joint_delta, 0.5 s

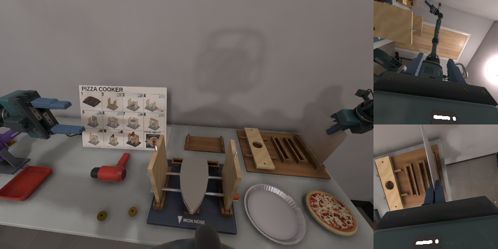R joints 85 60 -85 61 -92 65 0, 608 -505 930, 42 1 -91, 1 -100 0, 2. L joints 86 92 -92 99 0 82 -6, 360 312 1102, 0 -100 -1, 0 -1 100, 60. Torso joints 358. Base. Camera 115 10 1299, 78 9 -61, 11 -99 0

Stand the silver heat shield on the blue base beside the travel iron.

R534501509510496543501498 L500500500500500501500500
